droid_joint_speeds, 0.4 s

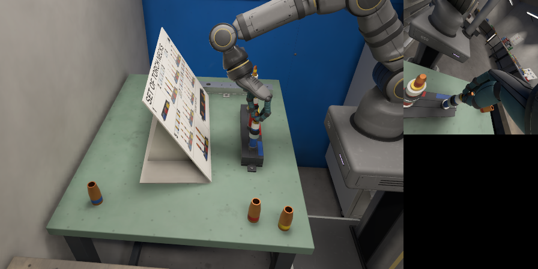R joints 0 31 7 83 19 95 -144, 423 91 151, 1 0 -100, -85 53 -1, 2, tips 13 33 104, 20 45 105, 5 48 105. Torso joints 568. Base. Camera 506 747 627, 7 -76 -64, -100 -9 0

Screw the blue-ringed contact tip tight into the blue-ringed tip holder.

[0.15, -0.60, -0.18, 0.86, 0.74, -0.97, 1.06, 1.00, 0.000, 0.000, 0.000, 0.000, 0.000, 0.000, 0.000, 0.000, 0.000, 0.000, 0.000, 0.000, 0.000]
